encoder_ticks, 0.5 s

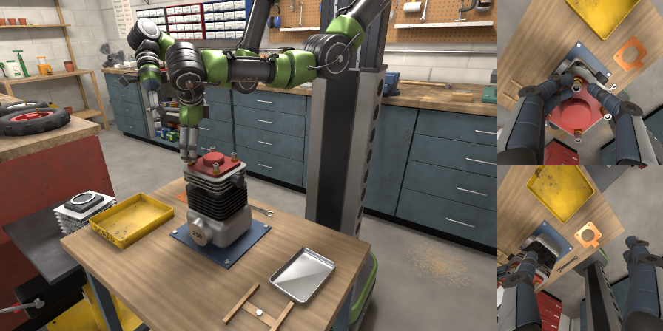R joints 22 15 107 41 -106 121, 534 -335 310, 0 0 -100, -59 -81 0, 126, tips 0 -75 146, 12 74 147, -12 74 147. L joints -29 40 57 40 -105 71, 582 -145 256, 8 -10 -99, -80 -60 0, 20, tips 0 19 145, 12 -18 147, -12 -17 147. Torso joints 755. Base. Camera 1027 395 549, -70 -56 -44, -61 79 -4
2304,2218,3271,2509,839,3425,126,0,-75,146,12,74,147,-12,74,147,1717,2505,2696,2507,851,2860,20,0,19,145,12,-18,147,-12,-17,147,755,0,0,2048

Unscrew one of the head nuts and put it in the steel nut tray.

2304,2218,3272,2510,840,3425,126,0,-75,146,12,74,147,-12,74,147,1718,2568,2581,2457,754,2618,3,0,11,146,12,-7,147,-12,-9,147,755,0,0,2048
